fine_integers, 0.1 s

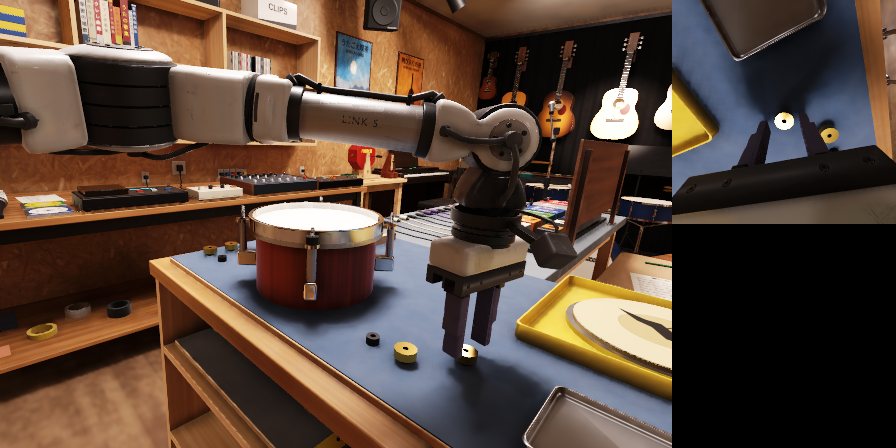R 859 -223 43, 0 0 -100, -98 21 0, 41. Base. Camera 481 -368 263, 70 67 -24, 70 -71 5
85916,-22266,4304,19788,-24365,58,4076,0,0,0

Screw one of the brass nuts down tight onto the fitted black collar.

85906,-22269,3196,19786,-24374,83,76,3,5,2
